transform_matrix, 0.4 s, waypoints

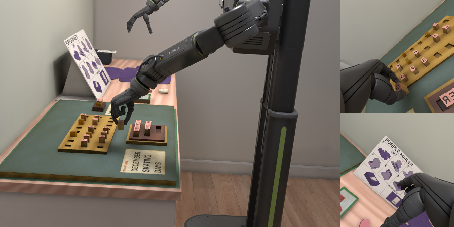R 475 -352 1101, 0 0 -100, 100 0 0, 81, tips 13 -10 103, 18 89 104, 3 90 105, -11 90 102, -24 88 86. L 481 361 902, 1 0 -100, -100 -6 -1, 5, tips 13 -28 104, 13 -54 105, 6 -36 54, -8 -33 49, -18 -33 45. Base. Camera 359 1654 1343, -2 -95 -30, -100 0 6
right matrix: 0.000 1.000 -0.002 0.475 1.000 0.000 0.000 -0.352 0.000 -0.002 -1.000 1.101; gripper: 0.081; thumb: 0.013 -0.010 0.103; index: 0.018 0.089 0.104; middle: 0.003 0.090 0.105; ring: -0.011 0.090 0.102; little: -0.024 0.088 0.086
left matrix: 0.061 -0.998 0.007 0.481 -0.998 -0.061 -0.001 0.361 0.001 -0.006 -1.000 0.902; gripper: 0.005; thumb: 0.013 -0.028 0.104; index: 0.013 -0.054 0.105; middle: 0.006 -0.036 0.054; ring: -0.008 -0.033 0.049; little: -0.018 -0.033 0.045
base: 0.000 0.000 0.000

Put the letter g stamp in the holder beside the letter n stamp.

right matrix: 0.000 1.000 -0.002 0.476 1.000 0.000 0.002 -0.352 0.002 -0.002 -1.000 1.100
left matrix: 0.008 -1.000 0.006 0.410 -1.000 -0.008 -0.002 0.305 0.002 -0.006 -1.000 0.900; gripper: 0.000; thumb: 0.014 -0.038 0.101; index: 0.015 -0.044 0.101; middle: 0.006 -0.037 0.053; ring: -0.008 -0.034 0.049; little: -0.018 -0.034 0.044
